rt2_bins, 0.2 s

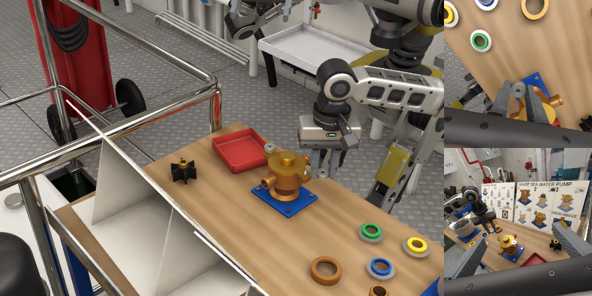R 423 -97 339, 73 61 -29, 64 -77 -1, 110. L 535 227 135, 0 0 -100, 77 -64 0, 25. Base. Camera 1190 721 777, -50 -63 -59, -78 63 -1

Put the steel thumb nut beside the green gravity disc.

0 128 128 128 128 128 128 0 129 142 126 130 128 99 254 128 128 128
